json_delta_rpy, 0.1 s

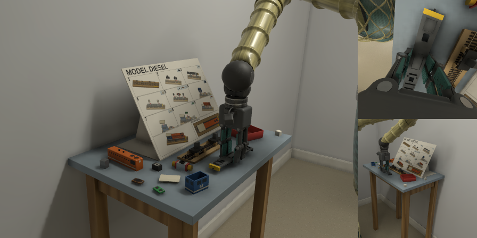R 474 -209 30, 0 -1 -100, 96 -28 0, 34. Camera 268 616 395, 40 -86 -30, -90 -43 1

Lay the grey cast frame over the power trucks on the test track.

{"arm": {"position": {"x": 2.4, "y": -0.9, "z": 12.8}, "rotation": {"roll": 0.0, "pitch": 0.0, "yaw": -4.5}, "grip": 0.23}}
